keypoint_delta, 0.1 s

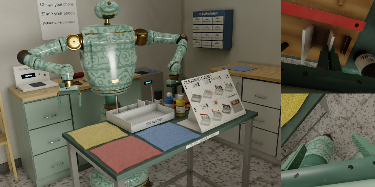R -455 496 1548, 2 99 -16, -100 0 -9, 110. L 214 543 1804, 1 100 -1, -79 0 -61, 4. Base. Camera 610, -1 27 96, 100 5 0

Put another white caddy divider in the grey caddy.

R500500500 L500489500504501503497501498
